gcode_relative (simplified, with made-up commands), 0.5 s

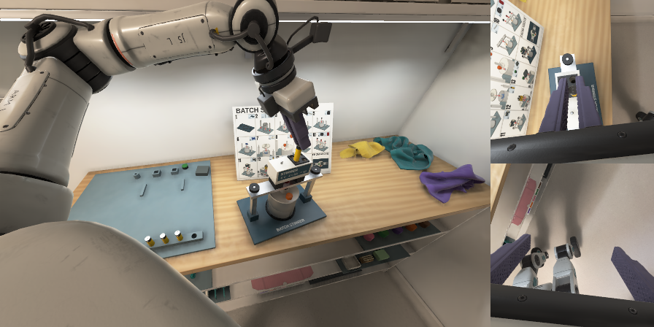R 360 -280 1129, 0 0 -100, -43 -90 0, 128. L 503 116 1143, 41 -31 -86, -59 -81 1, 13. Base. Head 33 40. Camera 141 46 1358, 64 42 -64, 54 -84 0

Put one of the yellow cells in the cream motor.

T2 G91 G1 X2.0 Y-2.1 Z-6.1 A0.0 B0.0 C0.0 S0.0
